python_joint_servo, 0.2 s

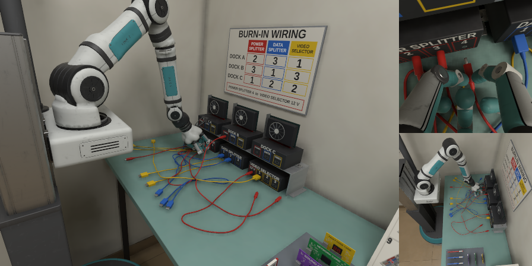R joints -20 44 123 46 -26 127, 585 107 820, 58 -13 -81, -76 -44 -48, 20, tips 0 -5 141, 18 3 141, 16 22 108, 12 -17 93, -25 -9 109. Torso joints 713. Base. Camera -43 -704 1305, 56 75 -36, 81 -58 6
arm.servo_j([-0.347, 0.761, 2.146, 0.809, -0.447, 2.223])
arm.gripper.move(0.020)
arm.move_thumb(0.000, -0.005, 0.141)
arm.move_index(0.018, 0.003, 0.141)
arm.move_middle(0.016, 0.022, 0.108)
arm.move_ring(0.012, -0.017, 0.093)
arm.move_little(-0.025, -0.009, 0.109)
torso.move(0.713)
base.move(0.000, 0.000, 0.000)

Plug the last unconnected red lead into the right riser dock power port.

arm.servo_j([-0.347, 0.761, 2.146, 0.808, -0.447, 2.225])
arm.gripper.move(0.018)
arm.move_thumb(0.000, 0.004, 0.133)
arm.move_index(0.001, -0.004, 0.133)
arm.move_ring(0.012, -0.017, 0.094)
arm.move_little(-0.026, -0.009, 0.109)
